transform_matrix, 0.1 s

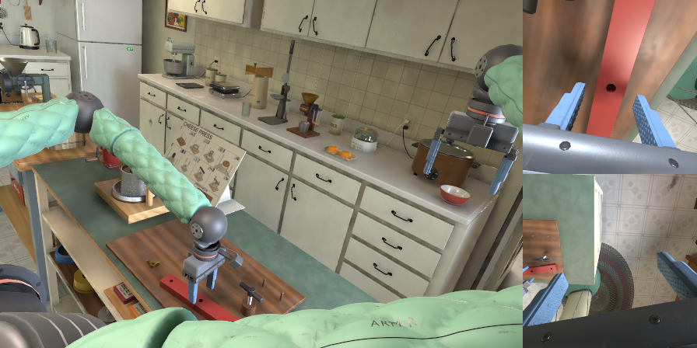R 740 -573 515, 0 0 -100, 0 -100 0, 110. L 576 -101 66, 0 1 -100, -100 8 1, 60. Base. Camera -30 -499 749, 83 38 -41, 48 -87 15
right matrix: 1.000 0.000 0.000 0.740 0.000 -1.000 -0.003 -0.573 0.000 0.003 -1.000 0.515; gripper: 0.110
left matrix: -0.076 -0.997 -0.005 0.576 -0.997 0.076 0.005 -0.101 -0.005 0.005 -1.000 0.066; gripper: 0.060
base: 0.000 0.000 0.000

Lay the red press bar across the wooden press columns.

right matrix: 1.000 0.000 -0.002 0.740 0.000 -1.000 -0.002 -0.573 -0.002 0.002 -1.000 0.514
left matrix: -0.080 -0.997 -0.003 0.576 -0.997 0.080 -0.001 -0.101 0.001 0.003 -1.000 0.063
